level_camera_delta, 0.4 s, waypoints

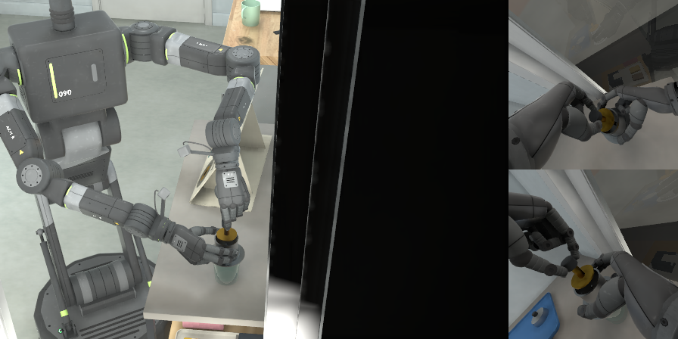R -43 1181 1273, 86 34 38, 40 0 -92, 76, tips 15 1 124, 24 92 125, 7 92 125, -10 40 67, -21 39 60. L -42 1108 1272, 0 100 0, -24 0 97, 10, tips 14 -30 124, 15 -64 125, 7 -45 63, -10 -43 56, -22 -41 51. Base. Camera 1311, 2 60 80, 100 -3 0

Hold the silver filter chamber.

R500500499500500500465t500512500i500490500m500485500r500500499l500501499 L500499500500500500490t501487496i502513496m500501500r500500500l501501500 B500500500
